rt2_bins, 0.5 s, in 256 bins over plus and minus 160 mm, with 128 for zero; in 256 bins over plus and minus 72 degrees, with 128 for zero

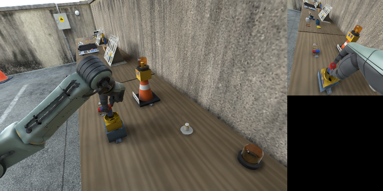R 490 252 156, -22 14 -96, 50 87 2, 11, tips 19 34 149, 21 73 150, 8 54 76, -14 52 67. Base. Camera 559 -261 503, 14 84 -53, 97 -22 -9

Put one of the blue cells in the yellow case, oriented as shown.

0 128 128 111 128 128 128 255 129 136 125 130 120 125 128 128 128 128 128 128 128 128 128
